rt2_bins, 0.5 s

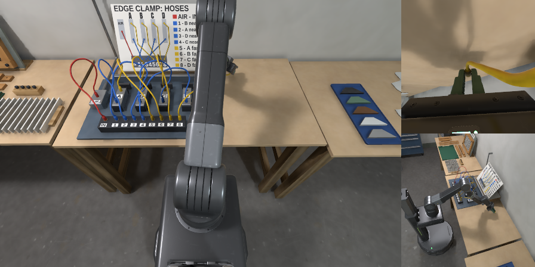R 784 -175 865, 52 -47 -72, 67 74 0, 12. Base. Head 0 55. Camera -95 -1 1514, 57 0 -82, 0 -100 0

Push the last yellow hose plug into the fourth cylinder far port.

0 117 128 172 156 159 129 255 128 128 128 128 128
